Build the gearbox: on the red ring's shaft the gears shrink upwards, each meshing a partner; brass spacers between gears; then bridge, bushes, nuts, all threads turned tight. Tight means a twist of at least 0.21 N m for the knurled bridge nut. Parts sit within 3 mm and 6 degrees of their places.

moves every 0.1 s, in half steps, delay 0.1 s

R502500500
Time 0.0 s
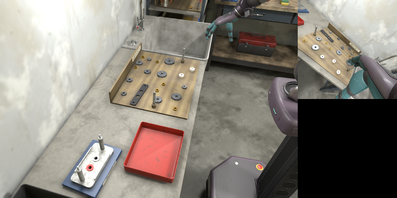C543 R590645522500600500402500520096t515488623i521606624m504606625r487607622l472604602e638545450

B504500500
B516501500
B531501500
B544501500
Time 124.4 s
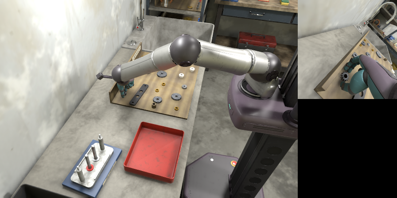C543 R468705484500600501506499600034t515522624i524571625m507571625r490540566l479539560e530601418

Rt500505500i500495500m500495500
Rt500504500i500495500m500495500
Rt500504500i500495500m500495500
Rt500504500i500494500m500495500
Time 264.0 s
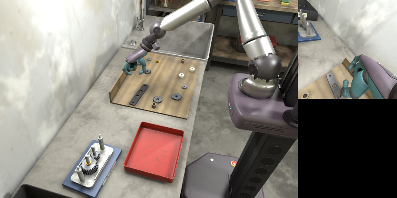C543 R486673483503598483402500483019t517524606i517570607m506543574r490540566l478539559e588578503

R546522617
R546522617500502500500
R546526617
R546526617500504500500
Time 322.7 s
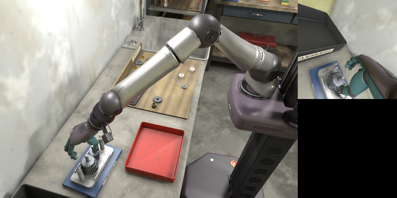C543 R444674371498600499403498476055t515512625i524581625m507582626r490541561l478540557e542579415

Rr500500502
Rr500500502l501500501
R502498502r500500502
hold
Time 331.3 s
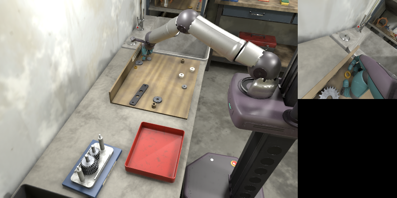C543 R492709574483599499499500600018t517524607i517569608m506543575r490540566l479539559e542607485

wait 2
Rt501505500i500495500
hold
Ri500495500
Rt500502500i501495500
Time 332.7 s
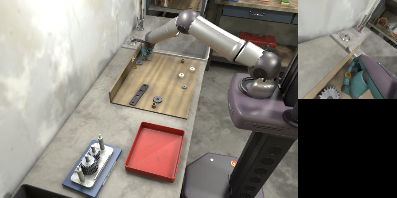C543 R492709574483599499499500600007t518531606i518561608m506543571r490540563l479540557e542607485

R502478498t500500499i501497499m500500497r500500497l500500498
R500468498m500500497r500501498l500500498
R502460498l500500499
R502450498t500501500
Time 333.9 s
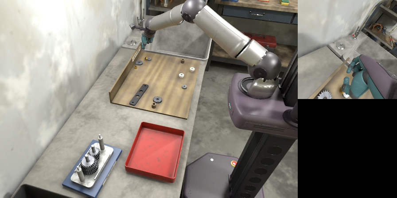C543 R492690574483599499499501600004t518532606i519557607m506543567r490541560l478540554e546594483

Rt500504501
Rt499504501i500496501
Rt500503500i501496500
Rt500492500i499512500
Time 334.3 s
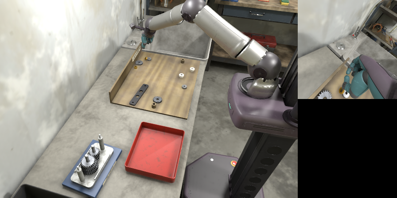C543 R492690574483599499499501600000t517537607i519553608m506543574r490540566l478539560e546594483

Rt500486501i498517499
hold
Rt500494500
hold
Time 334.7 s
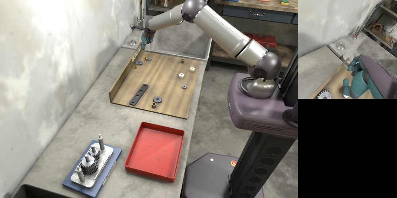C543 R492690574483599499499501600017t517524608i517569607m506543574r490540566l478539560e546594483

hold
hold
R502496498t499500499
R502494498
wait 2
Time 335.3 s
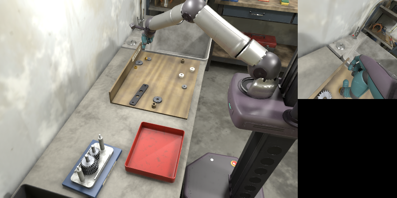C543 R492689574483599499499500600018t517524606i517570607m506543574r490540566l478539560e546593482

hold
R507512491500506500500
R515528481500510500500
R518538475500514500500
R520540473502514500500
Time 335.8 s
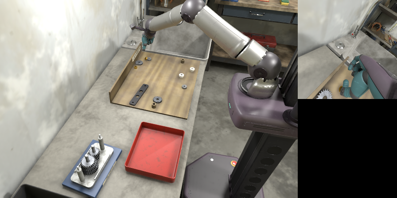C543 R493692572483599500503501600018t517524606i517570607m506543574r490540566l478539560e544595480

R520540475502514500500
R520538475502514500500
R513524483
R505510490
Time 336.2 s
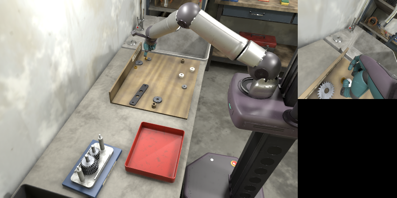C543 R497700568483599502512500599018t517524606i517570607m506543574r490540566l478539560e539598475

R504502498500502500500
hold
hold
R502504498500488500500
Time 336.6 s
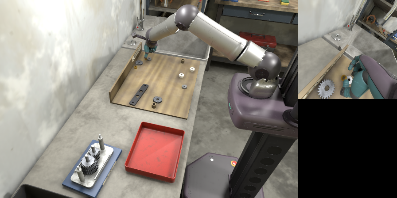C543 R497700567483599503513500599018t517524606i517570607m506543574r490540566l478539560e539598475

R502512496500476500500
R504524498500474502500
R502532498498480502500
R502532500
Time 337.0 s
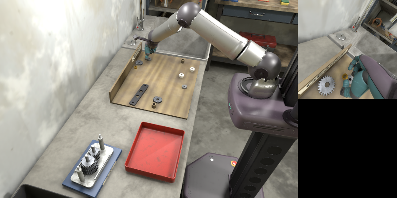C543 R497704567483598500499500600018t517524606i517570607m506543574r490540566l478539560e542598479

R502524498500494500500
R502516498
R502510498
hold
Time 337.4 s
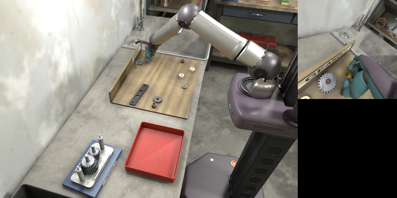C543 R497708567483598499497500600018t517524606i517570607m506543574r490540566l478539560e542600481

hold
hold
Rt501505500i501495500
hold
R502500500i500495500
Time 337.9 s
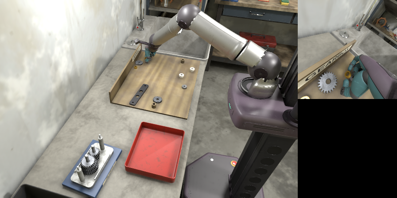C543 R497709567483598499497500600013t517527606i518566607m506543574r490540566l478539560e542600481

Ri500496500
Rt500501500i500496500
Rt500502500i501495500
Rt500503500i500498500
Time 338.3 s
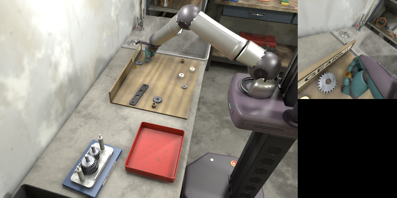C543 R497709567483598499497500600009t518529606i518562608m506543574r490540566l478539560e542600481

Rt500501499l501500499
Rt500503498i500497498m500500497r500500498l501500498
Ri501496497r500500497l501500497
R502496500t500504499i501495498m500500497r500500497
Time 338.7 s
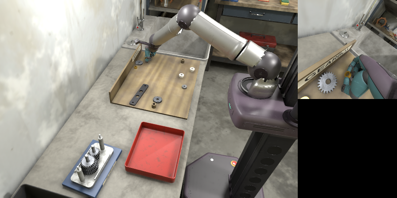C543 R497709567483598499497500600007t518531606i518562607m506543572r490540564l479539558e542600481

R502492500m500500497r500500497l501500497
R502484500m500500497r500500497
R502476498m500500497r500500497l500500498
R502470498i501494498m500500497r500500497l500500498
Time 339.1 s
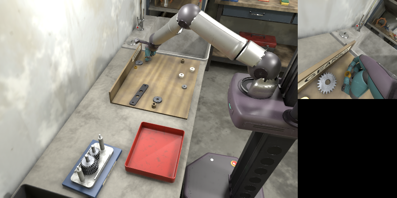C543 R497707567483598499497500600006t518531606i518562608m506544568r491540561l479539555e542599481

R500462498
R500460498m500500497r500501498l500501498
R502470498
R502484498
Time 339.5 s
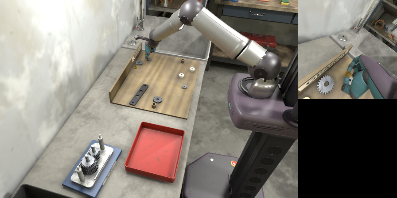C543 R497701567483598500497500600006t518531606i518561608m506544564r491540558l479540553e544594480

Rm500501498r499501499l500501499
hold
hold
R505486488500494500500m500501500r500501499l500501499
R510474473500486500500
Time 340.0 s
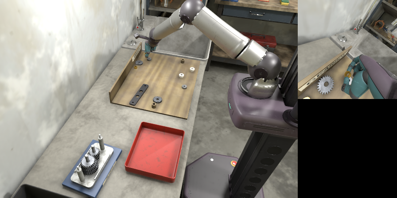C543 R497700567483598499497500600007t518531606i518561608m506545563r490541557l478541552e544593480

R517470459498474502500
R521476451498466502500r500501499
R523484446496460502500
R520488443496456502500
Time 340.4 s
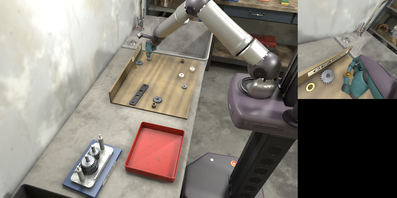C543 R500696560482598496480501598007t518531606i518561608m506545563r490542556l478542551e553583482

R520492443496454502500
R520492443498454504500
R520494445498454504500
R520496445496456504500
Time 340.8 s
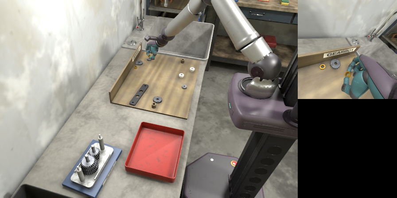C543 R503695549483598489454502589007t518531606i518561608m506545563r490543556l478542551e569576492

R520498445496456502500
R520500443496456502500
R520502443496456502500
R520502443496456502500
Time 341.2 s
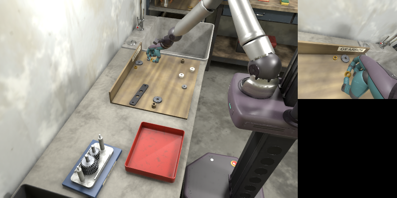C543 R507695539486598483431502572007t518531606i518561608m506545563r490543556l478542551e587577502

R518502445496456504500
R518504443496454504500
R520504443496454504500
R520504443496456502500
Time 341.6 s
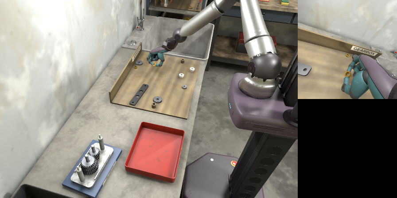C543 R510696528490597478413502550007t518531606i518561608m506545563r490543556l478542551e605586512

R520506445496456502500e579576537
R518508443498456502500e568578532
R518510443498456504500e562582528
R518512443496456504500e543572521
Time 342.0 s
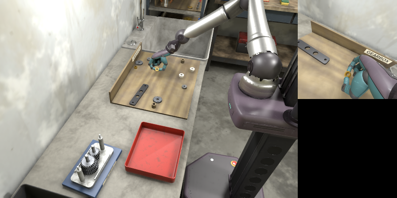C543 R514697518495597475403502524007t518531606i518561608m506545563r490543556l478542551e618600518

R518518443496456502500e533572518
R518522445496460502500
R515526453498472502500
R512530467
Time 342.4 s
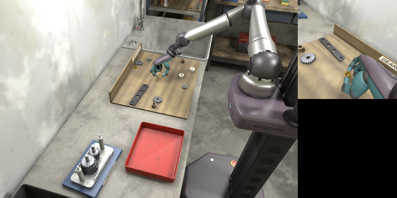C543 R517700508500596473400500498007t518531606i518561608m506545563r490543556l478542551e623611521

R507532480500494500500
R503532490
R502524496
R502518498
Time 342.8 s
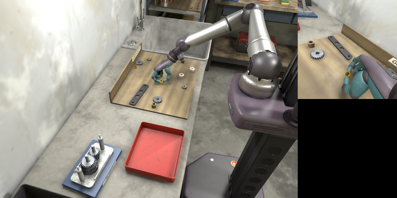C543 R518706505502596472400500494007t518531606i518561608m506545563r490543556l478542551e622615521

R502512498
R502508498
hold
R500500500
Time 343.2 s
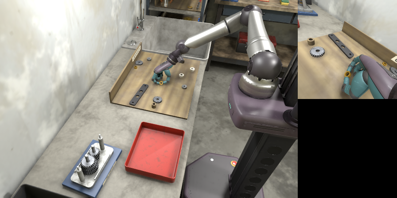C543 R518709505502596472400500494007t518531606i518561608m506545563r490543556l478542551e621616522

hold
hold
Rt501502499i501494496
Ri501496497
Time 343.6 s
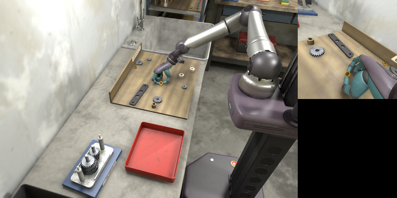C543 R518709505502596472400500494007t518531606i518561608m506545563r490543556l478542551e621616522

Rt500501500i500499500
Rt499499500i500501501
R502496498t499497500i500503501
Rt499495500i499505500
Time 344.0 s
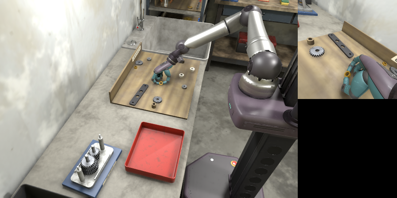C543 R518709505502596472400500494010t518530607i518563609m506545563r490543556l478542551e621616522

R502488498t499492500i499508499m500499505r500500503l501498503
R502482498t499495500i499506499m500498507r500499503l500499503
R500470500506502500500i500503499m500498508r500498507l500499504
R500464502510502499500t500501500m500500506r500499504l500499502
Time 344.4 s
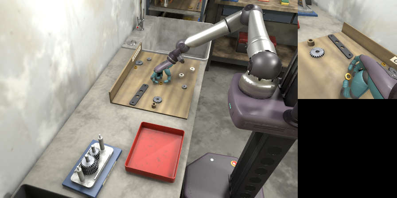C543 R518706506501596473400500494019t517523607i517571608m506543570r490541560l478541554e622613521

R500468504516502501500l500499502
R502478504516502501500i500499500m500500502r500500502l501498503
R502488502512502501500
R500494500m500500501r500500502l501499502
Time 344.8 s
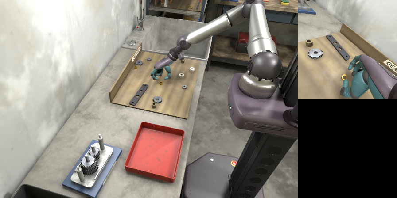C543 R518701507501598482400500495018t517524607i517570608m506543574r490541564l479539558e620603519

Rr500500502l500500502
hold
hold
R502504496
R502512496
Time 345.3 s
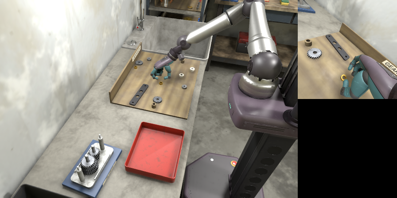C543 R518702507501598483400500496018t517524607i517570608m506544574r490541566l479539560e619603519

R502524496
R502532498
R502532498
R500524498
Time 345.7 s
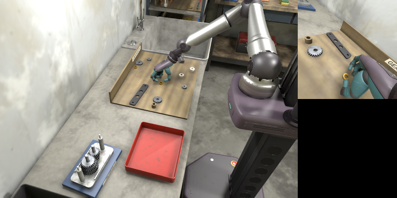C543 R518707507501598483400500496018t517524607i517570608m506544574r490541566l479539560e618606520

R500516498
R500510498
R502506498
Re504508502
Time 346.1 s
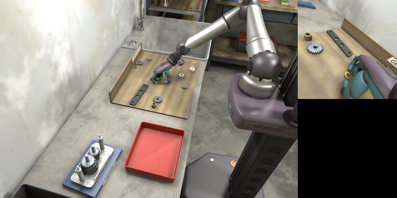C543 R518709507501598483400500496018t517524607i517570608m506544574r490541566l479539560e617607520

hold
hold
Rt500499500
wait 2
Rt501504500i501495500
hold
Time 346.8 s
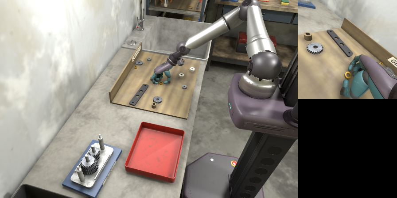C543 R518709507501598483400500496018t517524606i517569608m506544574r490541566l479539560e617608521

Ri500495500
Rt500503500i500495500
Ri500495500
Rt500502500i501495500
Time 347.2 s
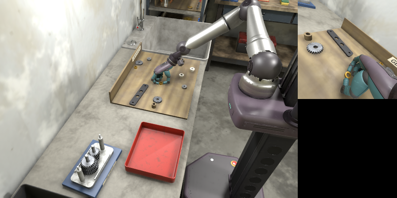C543 R518709507501598483400500496009t518529606i518562608m506544574r490541566l479539560e617608521

Rt500499500i500499500
Rt500502499i500498499m500500499r500500499l500501499
Rt500504498i500497498m500500497r500500497l501500497
Rl501501497
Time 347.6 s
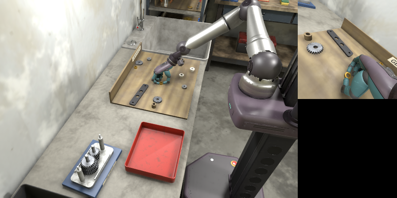C543 R518709507501598483400500496008t518529606i518561608m506544574r490541565l479539559e617608521

R502496498t500504499i501494498m500500497r500500497
R502488498m500500497r500500497l501500498
R502480498m500500497l500500498
R500470498i501494497m500500497r500500497l500500498
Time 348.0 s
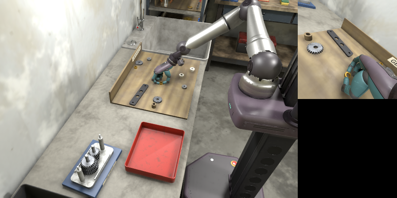C543 R518708507501598483400500496007t518531607i518561609m507544569r490541561l479539555e618607520

R500462500
R500456500m500500497r500501497l500501498
R502462498
R502476498m500500497r499501498l500501498
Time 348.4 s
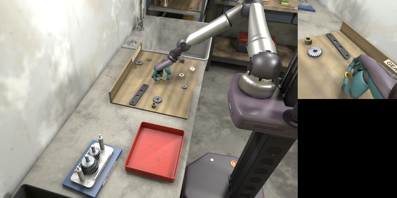C543 R518702507501599483400500496007t518531607i518561609m507544566r491541558l479540553e619603519

hold
hold
Rm500501499r500501499l500501499
hold
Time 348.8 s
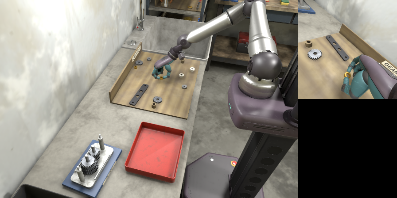C543 R518700507501598483400500496007t518531607i518561609m507544563r490542556l478541551e620602519

R499488492
R493470484
R484454469
R473446450500498500500
R463446428
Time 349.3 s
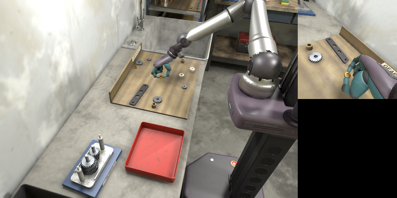C543 R516695503501599483400500496007t518531607i518561609m507545563r490542556l478542551e617596517

R452448411500496500500
R447452401500496500500
R443454395500496500500
R441458394500496500500e415440453
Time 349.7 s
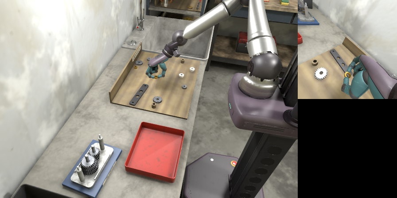C543 R508686488501598483400500493007t518531607i518561609m507545563r490542556l478542551e604583510

R441462392500494500500e414446447
R441466392e414450441
R441466390500494502500e415452433
R441468390
